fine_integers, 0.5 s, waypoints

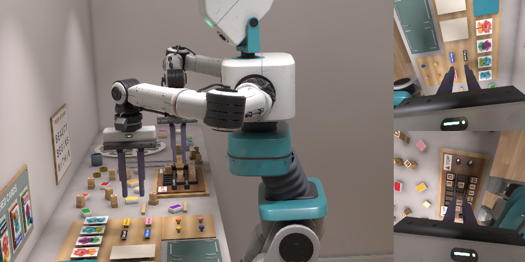R 302 -53 913, 0 0 -100, -99 -14 0, 17. L 359 380 942, 0 0 -100, 99 15 0, 31. Base. Camera 24 1796 1422, 11 -97 -22, -99 -11 -4
30155,-5310,91291,23713,-20557,6,1749,35924,37982,94248,-20482,-23809,8,3148,0,0,0

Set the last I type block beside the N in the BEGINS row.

30183,-5314,90577,23794,-20459,89,1155,35900,37952,94261,-20484,-23818,16,3148,0,1,-2
